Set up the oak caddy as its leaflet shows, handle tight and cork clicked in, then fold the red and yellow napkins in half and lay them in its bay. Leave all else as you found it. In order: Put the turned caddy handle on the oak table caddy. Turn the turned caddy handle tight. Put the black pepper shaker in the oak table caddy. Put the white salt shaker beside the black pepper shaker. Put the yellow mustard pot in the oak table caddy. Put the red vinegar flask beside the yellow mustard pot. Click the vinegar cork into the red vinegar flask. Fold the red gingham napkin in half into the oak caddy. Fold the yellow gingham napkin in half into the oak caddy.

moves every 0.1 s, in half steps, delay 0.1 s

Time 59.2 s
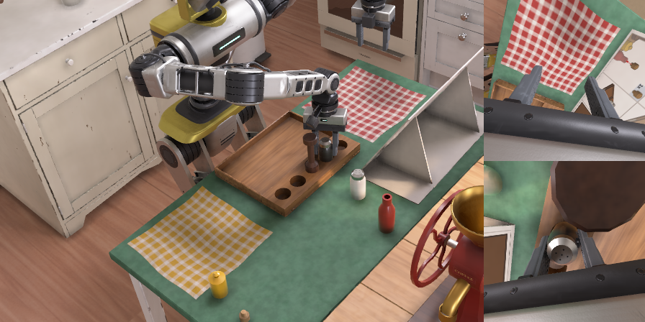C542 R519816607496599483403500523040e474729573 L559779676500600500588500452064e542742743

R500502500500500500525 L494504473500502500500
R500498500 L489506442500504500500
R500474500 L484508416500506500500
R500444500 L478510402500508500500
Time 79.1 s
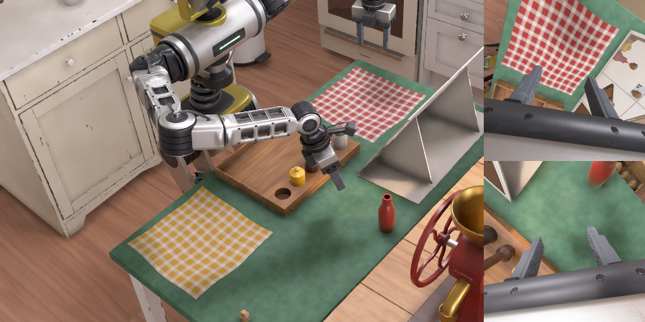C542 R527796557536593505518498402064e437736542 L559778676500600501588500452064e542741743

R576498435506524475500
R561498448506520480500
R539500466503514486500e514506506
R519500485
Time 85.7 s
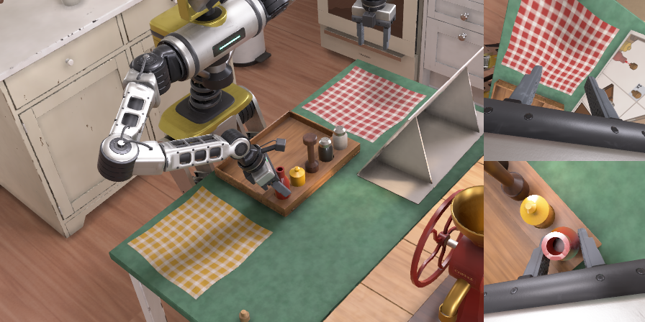C542 R490814575549586514528499404040e401745538 L559778676500600501588500452064e542741743

R500500500500500500524
hold
hold
hold
R500490500
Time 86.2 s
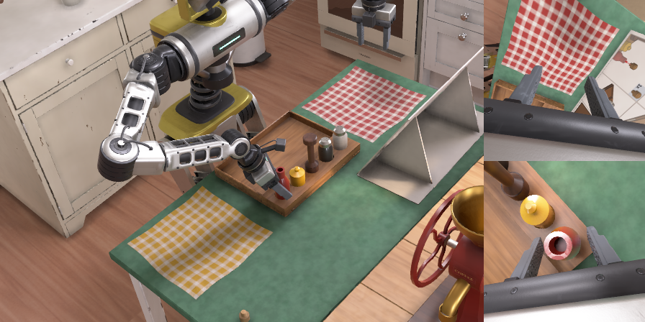C542 R490815575549586514528499404064e401745538 L559778676500600501588500452064e542741743

R500464500
R500434500
R501410499
R502402490500500503476
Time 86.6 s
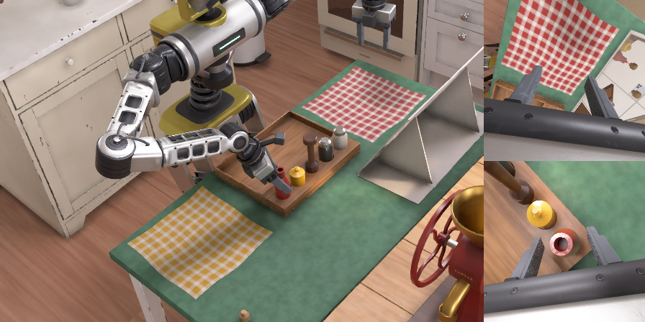C542 R489804575549586514528499404064e398740538 L559778676500600501588500452064e542741743

R505414470500504506500e493456504
R503444445501508510500
R489486419500514514500
R477516400500516517500
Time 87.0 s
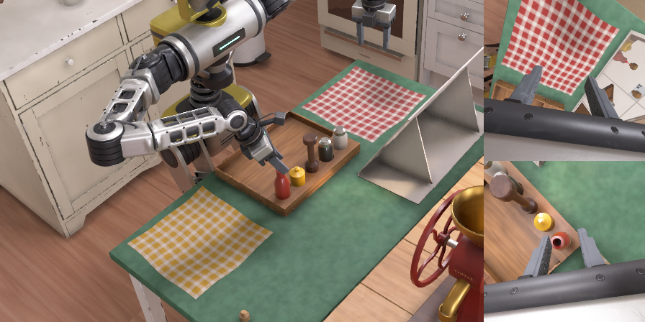C542 R490789566545589512524501403040e396734539 L559778676500600501588500452064e542741743

R468530395500516517500
R467530393500516517500
R466530395498518518500
R464530396498518518500
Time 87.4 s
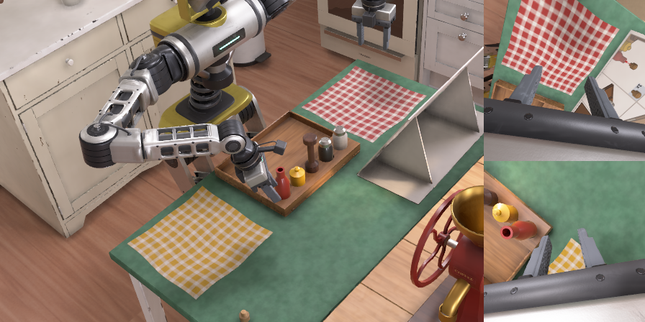C542 R483795543534594507511503401040e393736540 L559778676500600501588500452064e542741743

R466530397500516517500e511500497
R464530396500516517500e516498496
R464530396498516518500
R464530399498516518500
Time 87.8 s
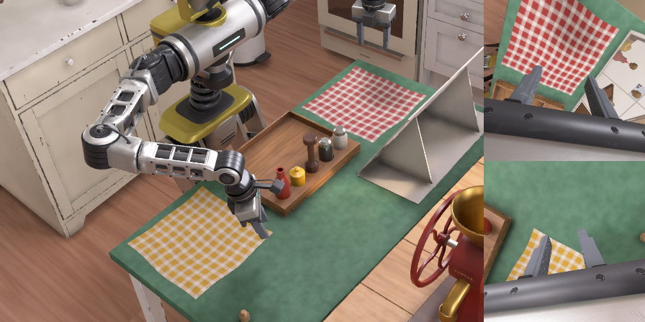C542 R475801521522597504498504400040e396737539 L559778676500600501588500452064e542741743

R466530397498518518500
R466528397498518518500
R466530397498516518500
R468528406498514516500
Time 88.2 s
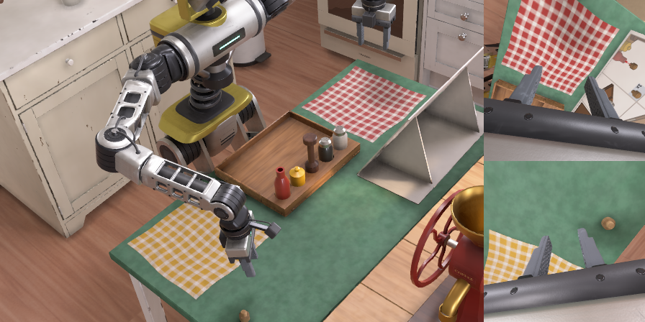C542 R467808499509600502485503401040e406740537 L559778676500600501588500452064e542741743

R475522424498512513500
R483514447498508510500
R492506474497504506500
hold
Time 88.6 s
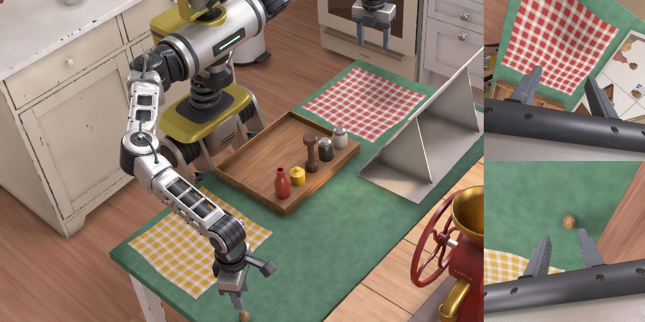C542 R462812484500600501478501403040e416743537 L559778676500600501588500452064e542741743

hold
R500526500
R501550501
R501558501500502500500
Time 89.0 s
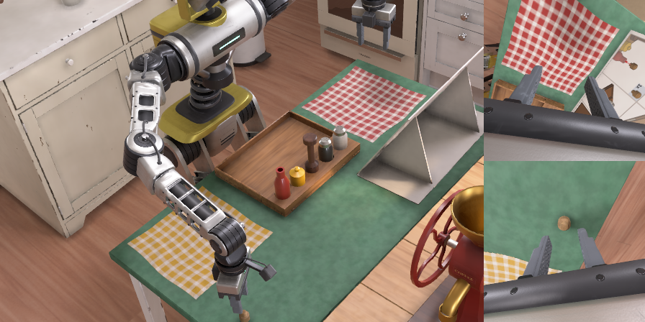C542 R462815484500600500477500403040e417745537 L559778676500600501588500452064e542741743

R500548500
R500528500
hold
R500500500
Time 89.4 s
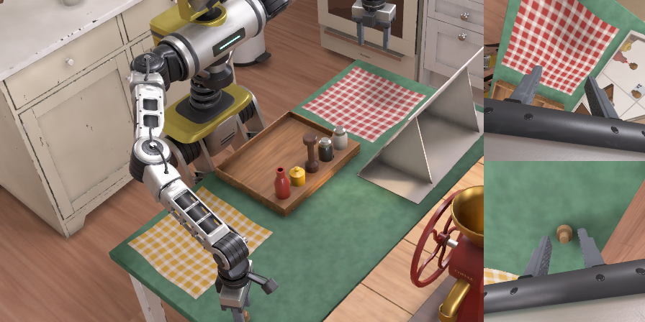C542 R462824484500600500477500403040e418749538 L559778676500600501588500452064e542741743

R500500500
R500500500500500500467
hold
hold
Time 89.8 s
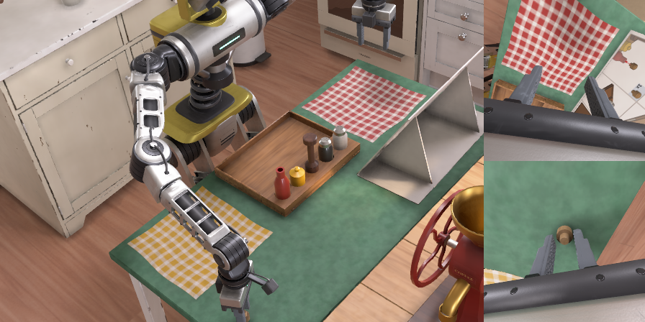C542 R462824484500600500477500403012e418749538 L559778676500600501588500452064e542741743

hold
R500496500 L499500499499500501482
R501476504 L490498484491502503500
R505452514503500497500 L482498467483506505500
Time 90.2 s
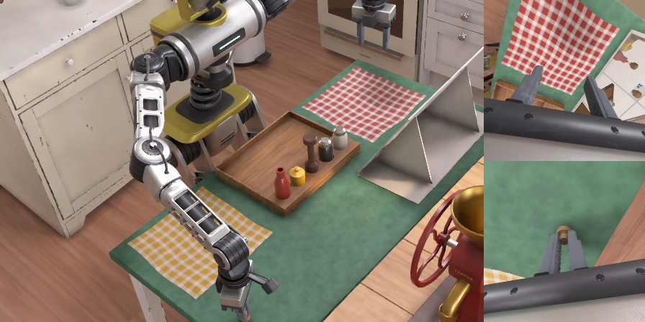C542 R462822485500600500477500403012e417747537 L559778674499600498588500452046e542741743

R515438539512500489500 L474498453474510508500
R525438564520500481500e455466499 L469496444470512512500e497504503
R532450580526500478500 L465494440467514512500
R535462588527500477500 L465494440466514513500
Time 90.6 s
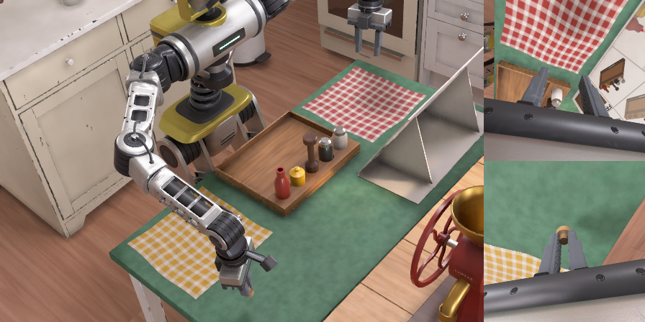C542 R467809497512599512477514404012e408741537 L552777663491597478583496445046e542742743

R536466593529500475500 L465494440466514513500
R538464591527500474500 L465494440466514513500
R536466590527498474500 L465494440466514513500
R536466590529498475500 L463492441467512512500
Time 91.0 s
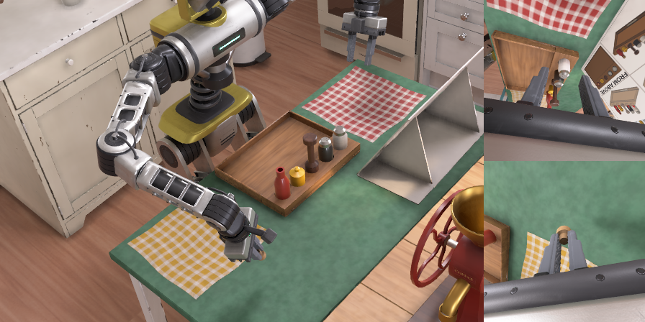C542 R475802516530590531483537409012e399741538 L544776650478587456578489438046e542742743

R536466590529500475500 L463492441467512512500
R536464590527500474500 L465492443466514513500
R536462590527500474500 L465492443466514513500
R535462588527500474500e477502505 L465492443466512513500
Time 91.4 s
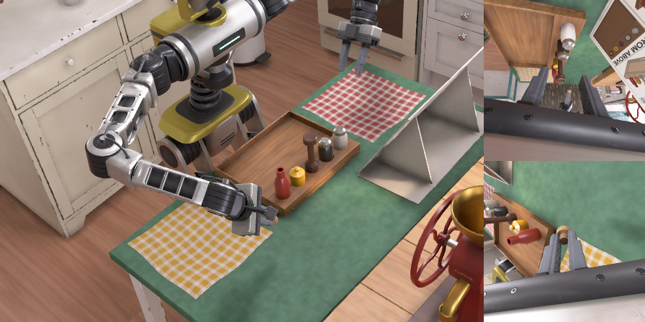C542 R483794536545575548492557418012e393744539 L536774637465572440573480434046e544740741

R533464587529500475500 L465490443466512513500
R533462587527500474500 L463490444467514512500
R533462587526500475500 L464490445466514511500
R533460587526500475500 L464490445464514512500
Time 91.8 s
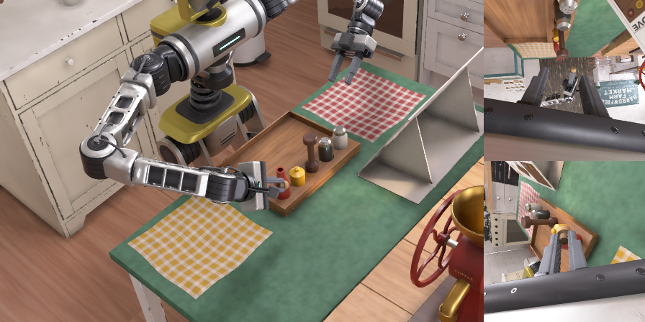C542 R490786554557555561504572431012e390745540 L528772625453551428569470433046e548738736

R533460587527500474500 L467490446466514513500
R532460586527500474500 L467490446467512512500
R531460584529500475500 L464488445467512512500
R531460584526500475500 L464488448466514513500e531524443
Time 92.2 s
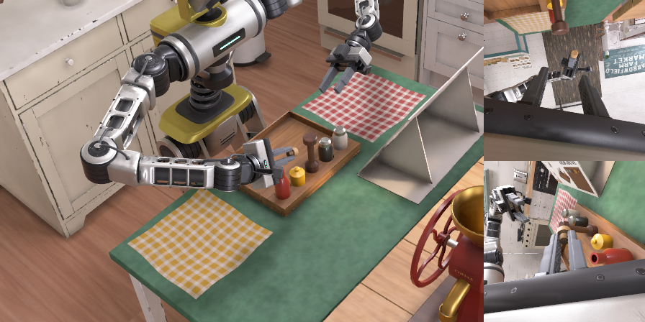C542 R497777573565530570519583447012e390750541 L521770613442528424565460435046e555739726

R531460584526500475500 L466490450466514513500
R529462580526500475500 L467490451467512512500
R524468566522500479500 L473490460473510509500
R517476547516500485500 L481492471479508507500
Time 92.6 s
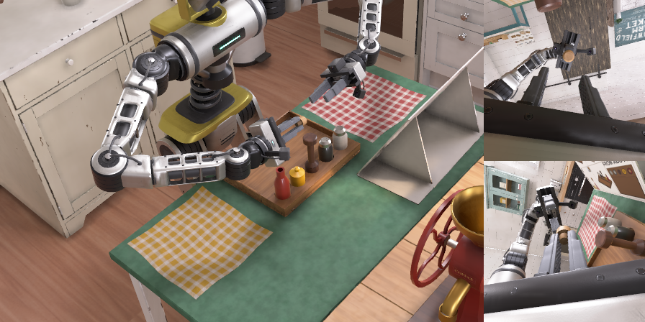C542 R504769590568505573533586462012e395757541 L514768603433505426563452439046e559747713

R508488526 L489496486
R503496509503500497500 L496498496496500501500
R499500501
hold
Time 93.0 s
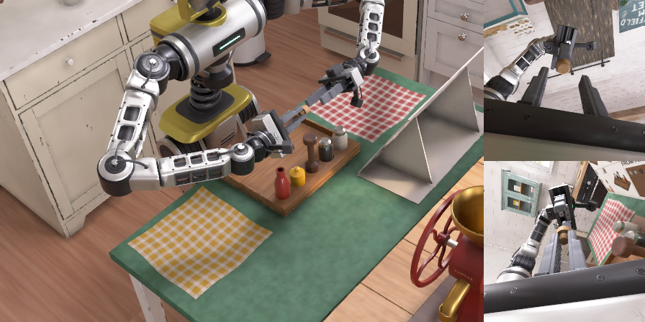C542 R505767593569500573536587466012e396760541 L513767601432500427563449441046e560750711

L499500499
L490502490
L482502481
L478502477e506502472
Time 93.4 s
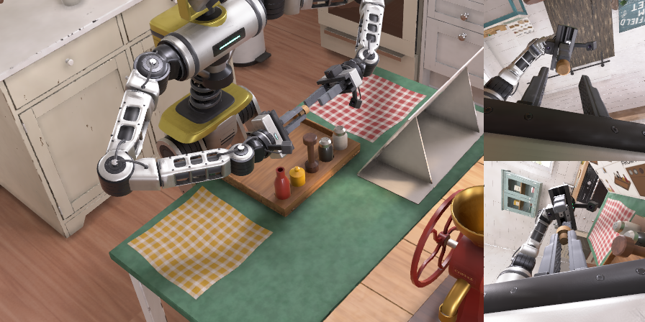C542 R504768593569500573536587466012e396760541 L511767599432500427563449441046e560751708

L478500477
L479500478
L482500481
L489502488
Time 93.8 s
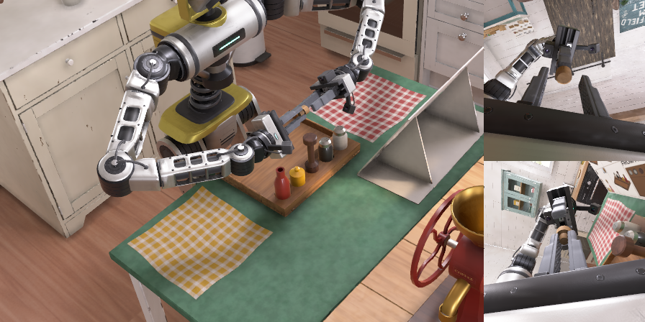C542 R504767593568500573536587466012e396760541 L506767594432500427563450441046e561752703

hold
L500500500
L500500500500502500500
L500500500
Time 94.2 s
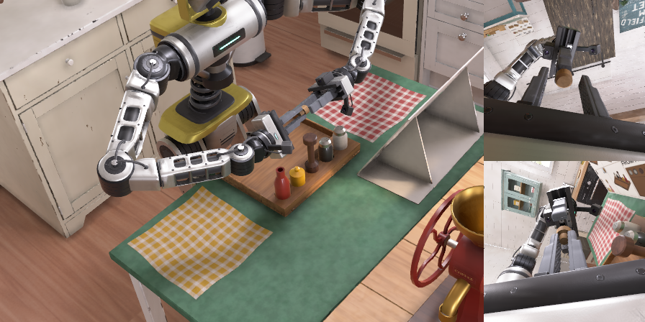C542 R504767593568500573536587466012e396760541 L506767594431500427563450441046e561752702

hold
L500500500500500500469
hold
hold
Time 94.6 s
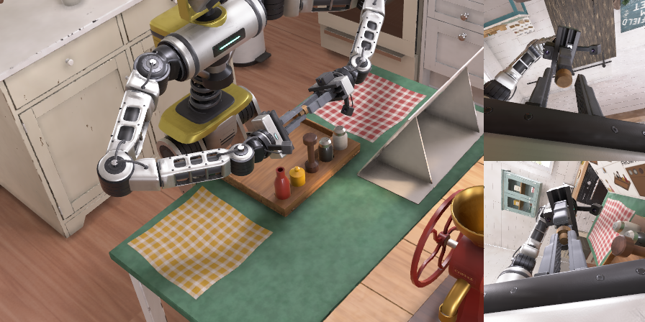C542 R505767593569500573536587466012e396760541 L506767594431500428563450441023e561752702

hold
R500500500500500500528
hold
L500498500500500500490
hold
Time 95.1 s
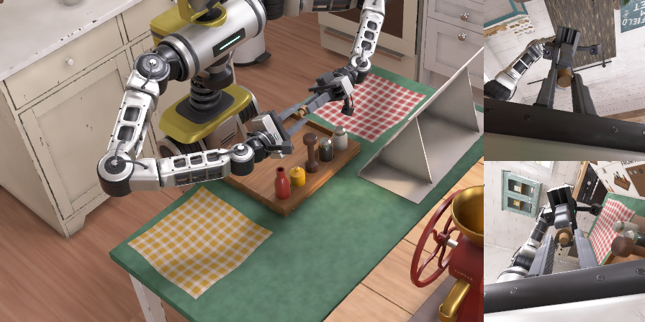C542 R505767593569500573536587466040e396760541 L506767594431500427563450441023e561752702

hold
Le497514506
Le493534507
Le491540511
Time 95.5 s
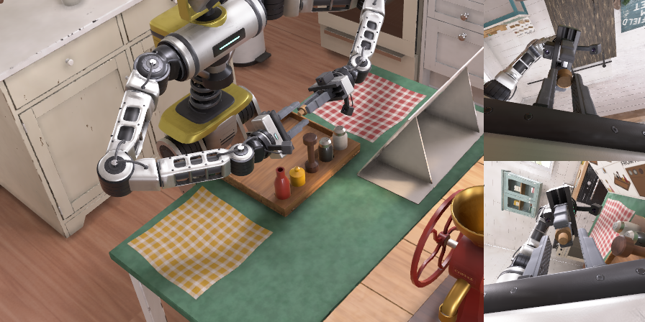C542 R505767593569500573536587466040e396760541 L506767594431500428563449441022e561755703

Le490540510
L500500500e488540508
Le487542507
Le486544505
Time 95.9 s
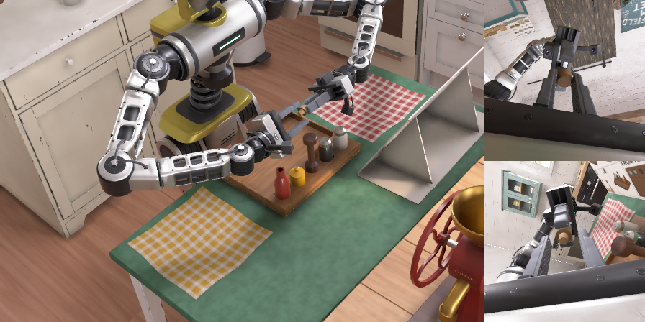C542 R504767593569500573536587466040e396760541 L506767594431500428563449441022e558764704

Le484544504
Le482546504
Le479546501
R485500484 L504500504e483534505
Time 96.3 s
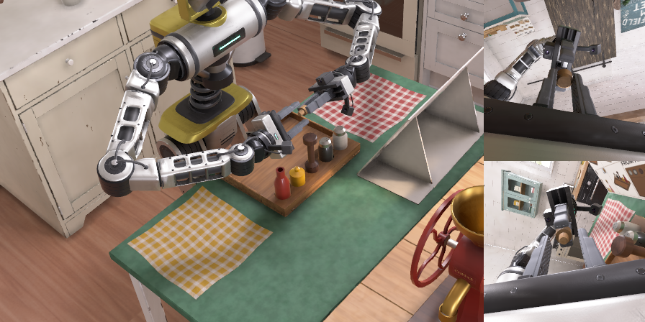C542 R505767593569500573536587466040e396760541 L506767594431500428563450441022e554773705

R465500464 L510500510e490516513
R445502445494498503500 L514502512506500494500e503490514
R429504435487494504500 L515506510514500486500e515466510
R431508442477490508500 L511510500523500481500
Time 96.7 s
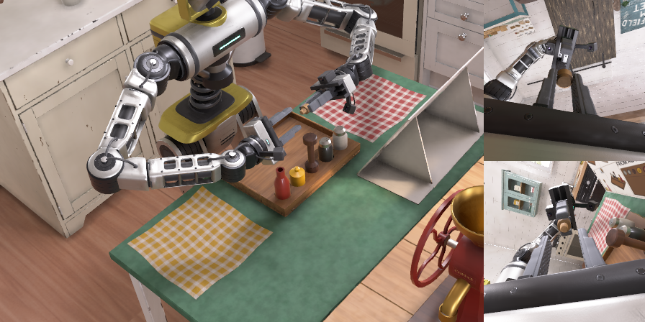C542 R496768584568503573536586463040e385755543 L508768596431504427561450439022e555772707

R440510455470488512500 L504512490527500477500
R448510466469486513500 L500512486527500474500
R451512472467486512500 L500512486529500472500
R454512475466486513500 L497512486529500472500
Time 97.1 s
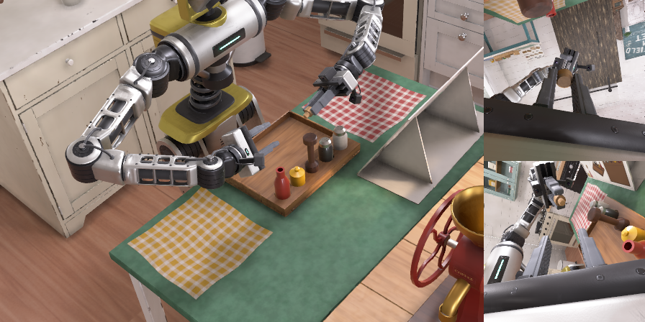C542 R483770575560524576533579449040e378749545 L509770594434530431552452429022e560760701

R455510474466486513500 L496512484529498472500
R454510472467486512500 L492514483529498472500
R454510472467486512500 L488514481529500472500
R454510469469486513500 L482514481530500474500
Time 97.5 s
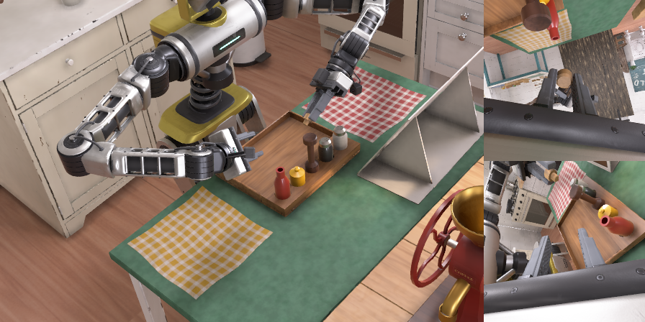C542 R473772569549548573532567433040e375745546 L508773590444557440543459420022e562748689

R454510469467486515500 L481514480529500475500
R453510471466486513500 L478514480527500474500e486446419
R453510471467486512500 L474514478529500472500e479444415
R454510469467486512500 L471512478529500472500e469446410
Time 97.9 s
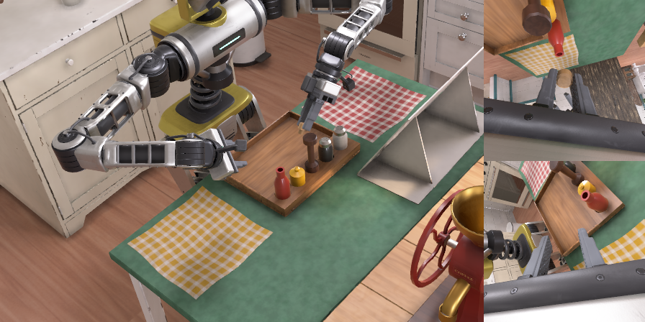C542 R462774563536570562533552422040e373743548 L503776586457578455536469412022e560737672

R454508469467486512500 L468514478529500472500
R454506469466486513500 L468512478527500474500
R453508468466486513500 L468512478527500474500
R453508468469486513500 L468512478527500474500
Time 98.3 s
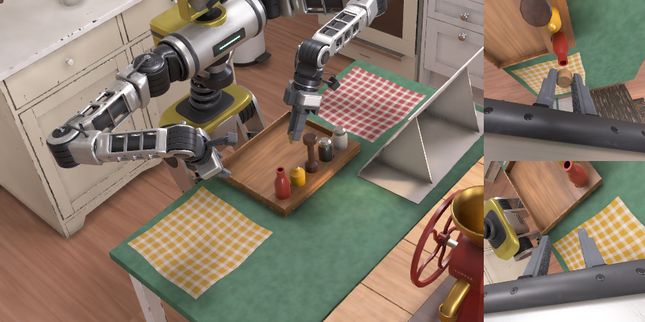C542 R452776556523586545538535414040e370742549 L496779581475593474531482407022e550728652

R453506468469486513500 L468512478527500474500
R454506466466486513500 L471522478527500474500
R454504466466486513500 L472534480526500475500
R454504466467486512500 L479546487517500483500
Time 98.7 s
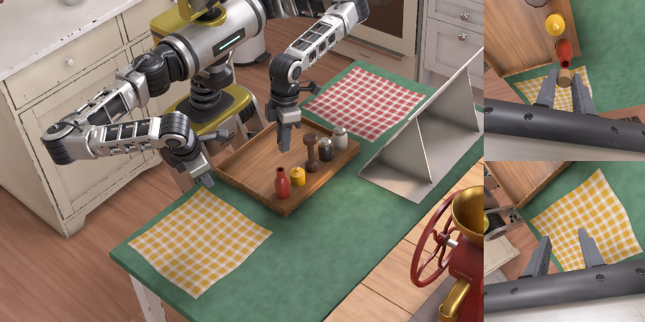C542 R442777549511596524544517412040e367741551 L490783576494600495529497404022e534724636

R454504466469486513500 L489552494509500492500
R462502472473488512500 L499542499
R474502478480492508500 L500522500
R485500487487496504500 L500508500
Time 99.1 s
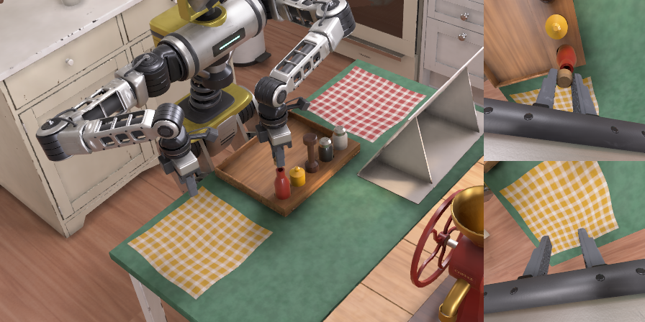C542 R433778542501600504552503414040e364740554 L488792575500600501529501404022e530728632

R493500496
hold
hold
hold
L501500499499500499500
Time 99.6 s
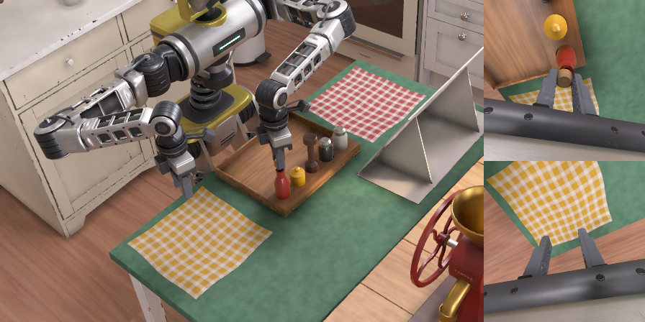C542 R432778541500600500552500415040e363740555 L488793575500600501529501404022e530728632

L504504496
L504506496
L501506499501500499500
L500506500
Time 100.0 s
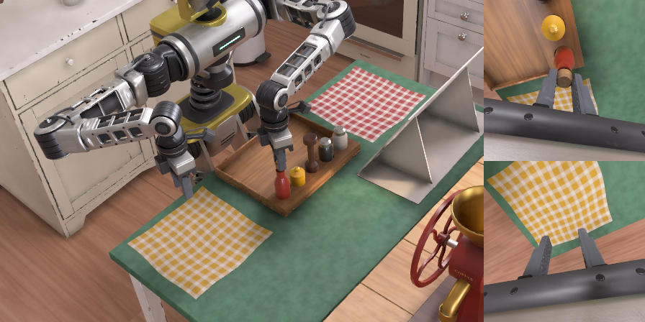C542 R432778541500600500552500415040e363740555 L488794574501600500529500404022e530728632

L500508500
L500508500
L500506500
L500504500
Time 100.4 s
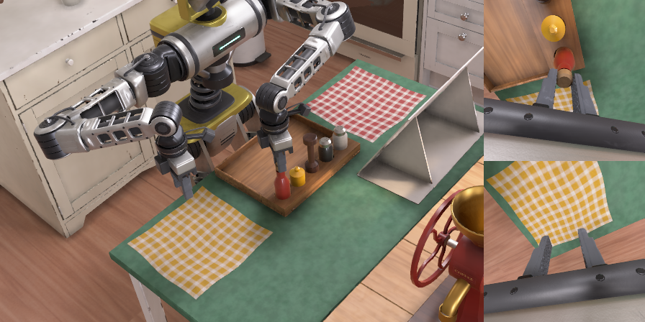C542 R432778541500600500552500415040e363740555 L488795574501600501529500404022e530729631

hold
hold
hold
L500504500
L500508500
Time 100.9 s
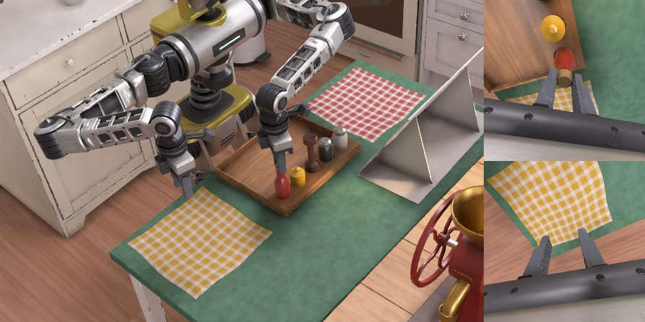C542 R432778541500600500552500415040e363740555 L488796574501600501529500404022e530729631

L500510500
L500514500
L500516500
L500520500
L501520501
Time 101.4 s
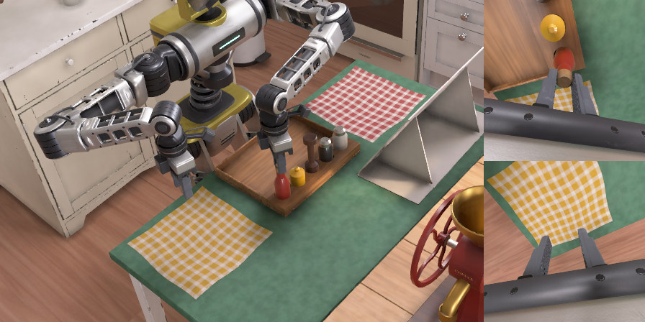C542 R432778541500600500552500415040e363740555 L488796574501600500529500404022e530730631

L501524501
hold
hold
L501502499500500500500
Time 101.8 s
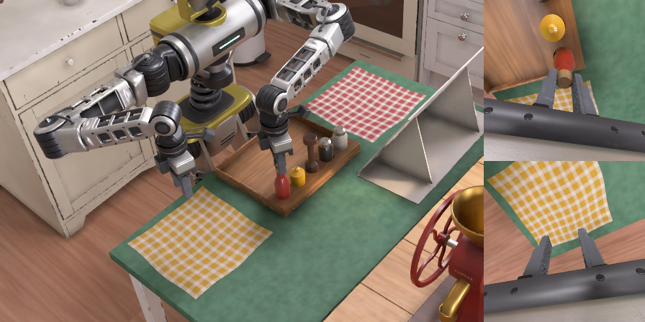C542 R432778541500600500552500415040e363740555 L488797574501600500529500404022e530730631

hold
hold
hold
hold
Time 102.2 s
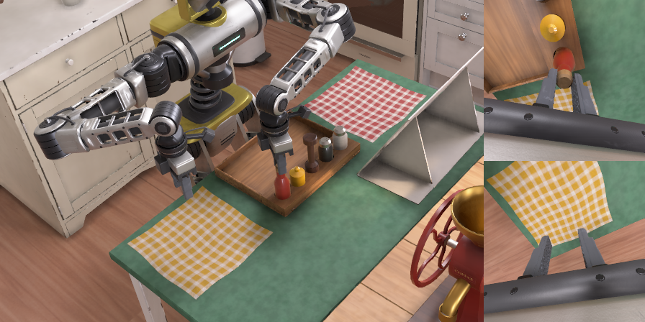C542 R432778541500600500552500415040e363740555 L488797574501600500529500404022e530730631

L500500500
hold
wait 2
R524504519500496500524 L500500500500500500524
R549506539500490500500 L500498500
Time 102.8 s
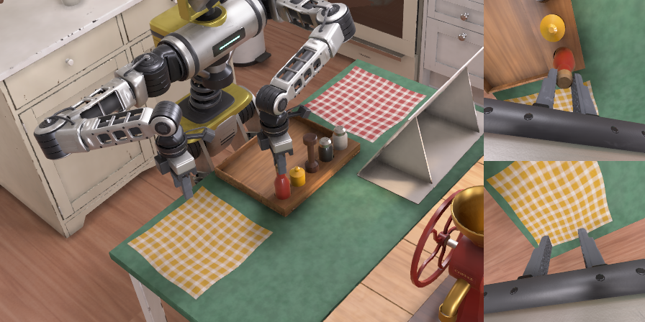C542 R434778543500600500553500415042e365740554 L488797574501600500529500404037e530730631

R571508554500486500500 L503484503
R582508563500484500500 L508466512500498500500
R586508570500484500500 L522448532500492500500
R588510571500484500500 L537442553501486501518
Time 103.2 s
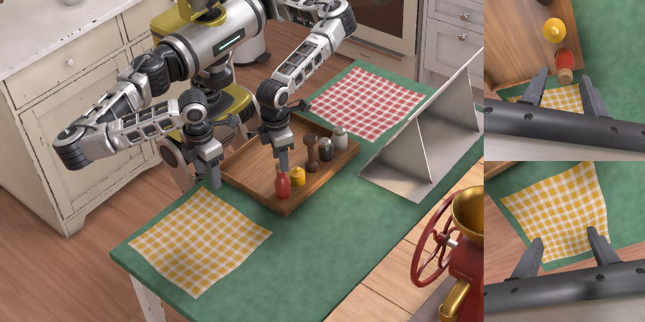C542 R450780556500600499563500422064e382742543 L490790577501600500532500405046e533726635

R589510570501484499500e615502464 L552458572501482501500
R585510568501482501500 L555478580501480501500
R568516557497486506500 L553484585501478501500
R550518544496490507500 L553488585500478500500
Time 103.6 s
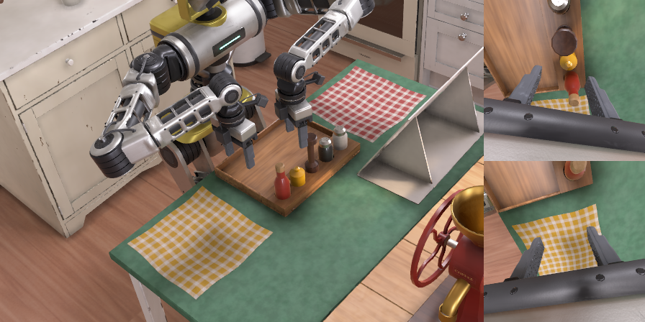C542 R468780570504600502571499430064e404743537 L503786595501600501545501411064e547722650

R524516522496494510500 L555488583499478501500
L556490585500478503500
L560498589501478501500e540498606
L562502588501478501500e533500612
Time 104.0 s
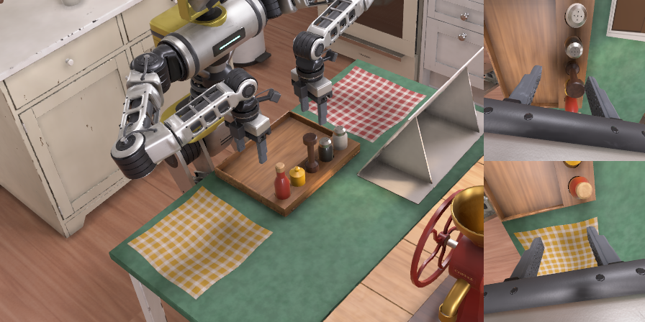C542 R472782572500600501573500432064e411743537 L515784613500600501559500419064e557721671

L562502588501478501500
L559502585500480500500
L548500570500484500500
R500500500 L536500552503488500500
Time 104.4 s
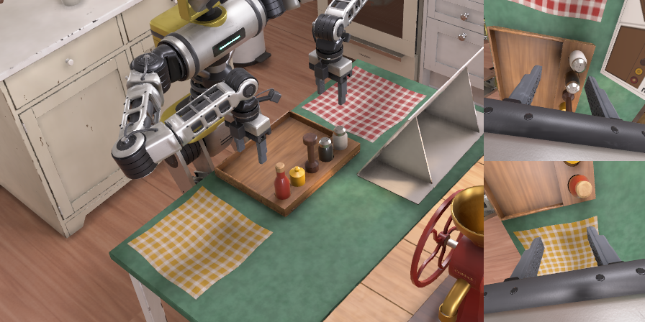C542 R472782572500600500573500432064e411743537 L528784631500600500570500429064e560724695

L519500529503492500500
hold
hold
hold
